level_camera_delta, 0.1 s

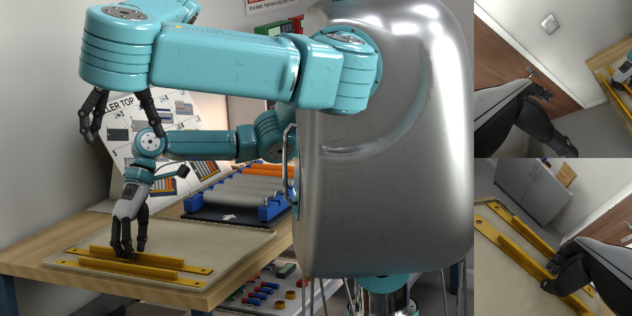R -257 592 1529, 0 100 -1, -49 0 -87, 22, tips 15 29 124, 21 65 125, 4 65 126. L -208 287 1280, 0 100 0, 99 0 -16, 96, tips 15 12 123, 21 -106 124, 4 -106 125. Base. Camera 623, -2 26 97, 100 8 0

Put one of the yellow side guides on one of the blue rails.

R500505500500500500501t500500500i500501500m501501499 B500500500
